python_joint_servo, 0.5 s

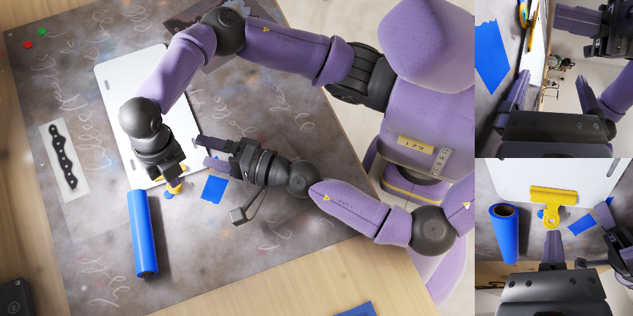R joints -11 111 26 78 118 -94 -61, 355 -388 54, 5 17 -98, -87 49 4, 0. L joints 84 -23 -87 75 21 -13 141, 283 -357 53, 7 -100 -7, 0 -7 100, 68. Torso joints 200. Camera 716 -23 1053, -39 -25 -89, -42 90 -7
right.servo_j([-0.190, 1.935, 0.460, 1.369, 2.060, -1.641, -1.068])
right.gripper.move(0.000)
left.servo_j([1.462, -0.397, -1.523, 1.310, 0.362, -0.235, 2.464])
left.gripper.move(0.068)
torso.move(0.200)

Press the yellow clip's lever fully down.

right.servo_j([-0.190, 1.933, 0.460, 1.369, 2.059, -1.640, -1.069])
left.servo_j([1.451, -0.399, -1.527, 1.302, 0.357, -0.228, 2.458])
